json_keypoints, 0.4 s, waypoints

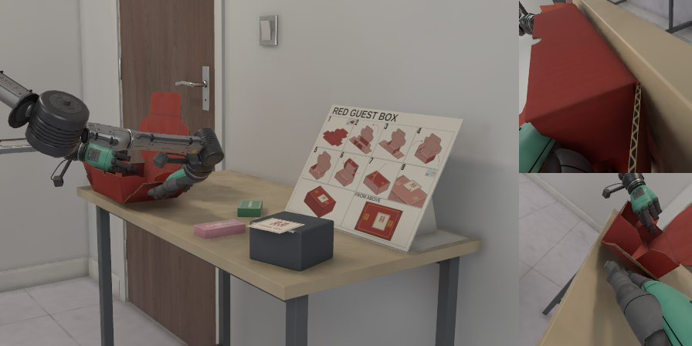R 530 -274 760, 1 14 -99, 7 99 14, 27, tips 55 104 74, 26 141 100, 4 151 106, -17 145 97, -40 123 85. L 613 129 798, 94 -4 -34, 3 100 -3, 0, tips 14 -40 124, 17 -52 126, 6 -52 124, -10 -43 56, -22 -41 51. Base. Camera -214 -1623 1146, 58 80 -18, 81 -59 1
{"right": {"points": [529.1, -290.8, 878.9, 528.8, -297.2, 756.8, 532.1, -250.7, 763.4], "thumb": [55.1, 103.8, 74.4], "index": [26.2, 141.1, 100.0], "middle": [4.4, 150.6, 105.7], "ring": [-17.5, 144.7, 97.4], "little": [-39.8, 122.8, 85.4]}, "left": {"points": [500.8, 133.6, 839.4, 613.7, 138.8, 797.9, 613.1, 118.8, 798.6], "thumb": [14.4, -39.9, 123.9], "index": [16.8, -51.8, 125.6], "middle": [6.5, -52.0, 123.6], "ring": [-10.1, -43.0, 55.8], "little": [-21.8, -41.5, 51.2]}, "base": [0.0, 0.0, 0.000]}

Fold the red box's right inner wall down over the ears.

{"right": {"points": [533.7, -246.3, 903.4, 533.0, -252.7, 781.2, 536.4, -206.1, 787.9], "index": [26.5, 143.8, 96.1], "middle": [4.4, 153.7, 101.7], "ring": [-17.4, 144.9, 97.3], "little": [-40.1, 123.1, 84.9]}, "left": {"points": [493.5, 133.7, 821.1, 607.9, 136.7, 783.6, 606.9, 116.7, 784.3], "thumb": [18.8, -66.9, 111.0], "index": [19.1, -36.0, 119.0], "middle": [5.3, -42.0, 118.6], "ring": [-10.2, -43.3, 55.6], "little": [-21.2, -40.9, 51.9]}, "base": [-0.5, 0.0, 0.000]}
